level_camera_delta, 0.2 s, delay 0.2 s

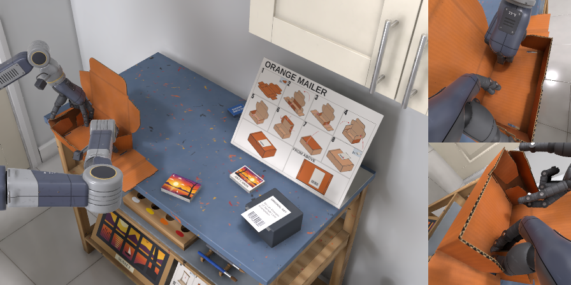R -321 1238 1321, 32 91 26, -59 -3 81, 0, tips 16 38 125, 23 53 126, 6 50 123, -10 43 56, -22 42 51. L -461 1173 1388, -24 97 -8, -97 -24 -1, 95, tips 15 8 124, 23 -102 125, 6 -102 125, -10 -40 66, -22 -39 59. Base. Camera 2039, 0 68 74, 100 0 0

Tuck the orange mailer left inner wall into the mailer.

R504514498498500499500t500518493i498491497m500498499r499500501l501499501 L497495496489478477499t500500500i500500500m500501500l500500500 B500500500
